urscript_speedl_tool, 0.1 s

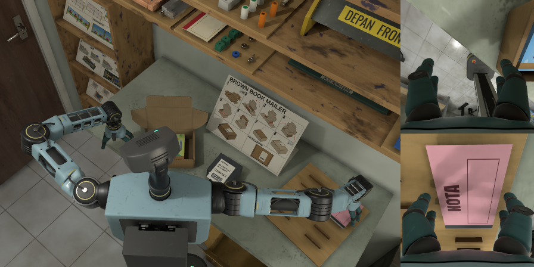R 662 1506 684, 0 100 0, 67 0 -74, 112, tips 19 -71 128, 19 71 128, -19 71 128, -19 -70 128. L -303 1421 944, 0 100 0, 100 0 1, 112, tips 19 66 131, 19 -67 132, -19 -66 131, -19 66 131. Base. Camera 1541, 3 82 58, 100 -4 0

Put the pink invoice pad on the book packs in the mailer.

speedl(in_tool([0.000, 0.000, 0.000, 0.00, 0.00, 0.00]), a=5) # right
rq_move(16) # right
set_thumb([0.000, 0.000, 0.000]) # right
set_index([0.000, 0.000, 0.000]) # right
set_middle([0.000, 0.000, 0.000]) # right
set_ring([0.000, 0.000, 0.000]) # right
speedl(in_tool([0.000, 0.000, 0.000, 0.00, 0.00, 0.00]), a=5) # left
rq_move(0) # left
set_thumb([0.000, 0.000, 0.000]) # left
set_index([0.000, 0.000, 0.000]) # left
set_middle([0.000, 0.000, 0.000]) # left
set_ring([0.000, 0.000, 0.000]) # left
set_base([0.000, 0.000, 0.00])
